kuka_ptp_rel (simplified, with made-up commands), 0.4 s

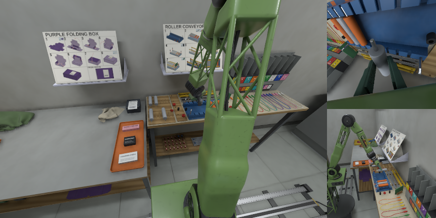R joints 10 23 136 -120 26 97, 687 -205 105, 46 -47 -75, 0 85 -53, 31. Torso joints 553. Base. Camera 23 182 627, 74 -11 -66, -15 -99 0

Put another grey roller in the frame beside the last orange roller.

PTP_REL {A1 6.46, A2 3.38, A3 3.08, A4 -14.93, A5 7.10, A6 8.29}
GRIP(21.9)
